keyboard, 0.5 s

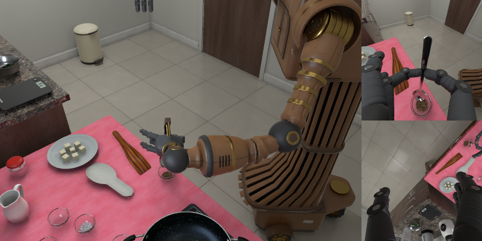R -129 393 1185, 0 100 0, -4 0 -100, 126, tips 0 -75 145, 23 74 147, 0 74 147, -23 74 147. L -66 756 843, -19 42 88, 98 10 17, 3, tips 0 13 129, 23 -78 145, 0 -7 132, -23 -78 145. Camera 921, -1 63 78, 100 1 0

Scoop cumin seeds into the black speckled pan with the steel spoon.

L> d3 f3 w3 i1 x2
